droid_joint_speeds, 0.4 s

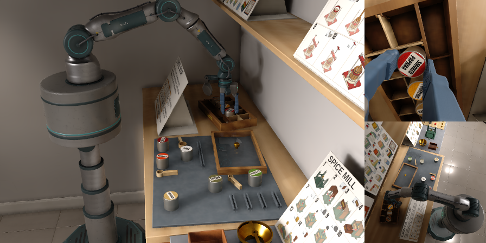R joints -4 68 74 0 38 -68, 688 43 54, 0 0 -100, -95 31 0, 50. Torso joints 410. Base. Camera 323 -1680 847, 8 90 -43, 99 -10 -4

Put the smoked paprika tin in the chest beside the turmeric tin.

[0.00, 0.01, -0.01, 0.00, 0.01, 0.00, 0.34, 0.000, 0.000, 0.000, 0.000]
